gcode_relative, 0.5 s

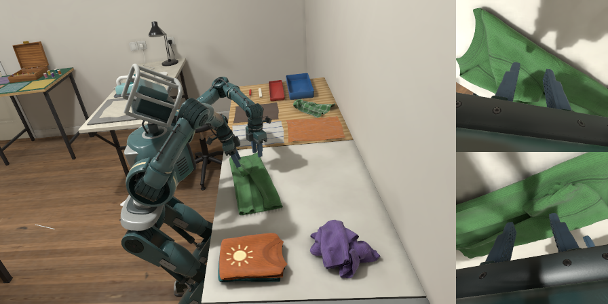R 331 108 89, 26 1 -97, -6 100 -1, 51. L 417 185 80, -4 -1 -100, 55 -84 -1, 36. Base. Camera 519 -1228 950, -14 85 -51, 99 8 -14

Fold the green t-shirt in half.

T1 G91 G1 X-2.0 Y37.2 Z-4.7 A0.5 B-1.4 C-1.4 S51.2
T2 G91 G1 X20.8 Y1.0 Z-2.4 A-1.0 B0.9 C-17.1 S42.9
